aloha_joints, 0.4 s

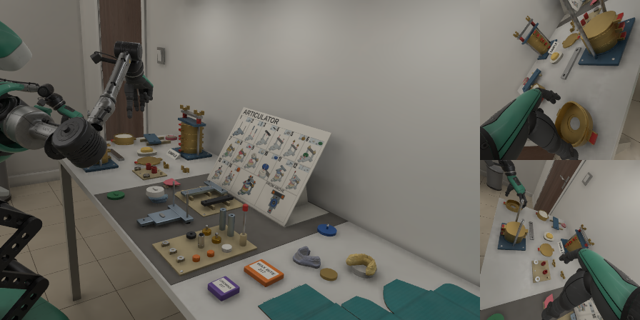R joints 148 98 -94 120 110 -90 -3, 394 -348 263, 1 1 -100, 85 53 1, 96, tips 15 -12 123, 24 104 125, 6 106 125, -10 40 66, -21 39 59. L joints 118 68 -108 116 92 -46 -7, 522 182 55, 7 6 -100, -61 80 0, 96, tips 15 12 123, 24 -106 124, 6 -106 125, -10 -41 66, -21 -39 59. Torso joints 154. Base. Camera -455 -1295 513, 81 50 -31, 55 -84 6
[2.066, 1.192, -1.882, 2.029, 1.599, -0.808, -0.122, 1.00, 0.015, 0.012, 0.123, 0.024, -0.106, 0.124, 0.006, -0.106, 0.125, -0.010, -0.041, 0.066, -0.021, -0.039, 0.059, 2.589, 1.710, -1.639, 2.096, 1.921, -1.564, -0.054, 1.00, 0.015, -0.012, 0.123, 0.024, 0.104, 0.125, 0.006, 0.106, 0.125, -0.010, 0.040, 0.066, -0.021, 0.039, 0.059, 0.154, 0.000, 0.000, 0.000]

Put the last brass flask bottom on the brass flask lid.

[2.066, 1.191, -1.882, 2.029, 1.599, -0.808, -0.122, 1.00, 0.015, 0.012, 0.123, 0.024, -0.106, 0.125, 0.006, -0.106, 0.125, -0.010, -0.041, 0.066, -0.021, -0.039, 0.059, 2.585, 1.711, -1.639, 2.068, 1.943, -1.576, -0.111, 1.00, 0.015, -0.011, 0.123, 0.024, 0.105, 0.125, 0.007, 0.106, 0.125, -0.010, 0.040, 0.066, -0.021, 0.039, 0.059, 0.154, 0.000, 0.000, 0.000]
